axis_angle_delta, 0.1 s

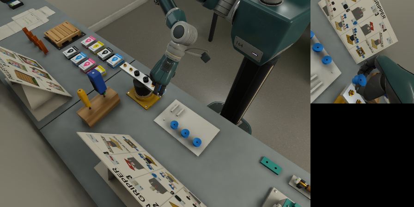R 474 -64 180, 12 -24 -96, 89 46 0, 20, tips 15 29 124, 24 65 125, 6 65 125, -10 42 56, -22 42 51. Base. Camera 731 334 765, -28 -50 -82, -83 56 -6

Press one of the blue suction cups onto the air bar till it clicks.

position: -1.2 -2.9 1.7; rotation: -0.65 0.73 -0.21 0.4; gripper: 0.6; thumb: 0.3 2.7 -1.0; index: -0.2 -1.4 -0.5; middle: -0.1 -1.3 -0.5; ring: 0.0 0.0 0.0; little: 0.1 -0.1 0.1
base: 0.0 0.0 0.0
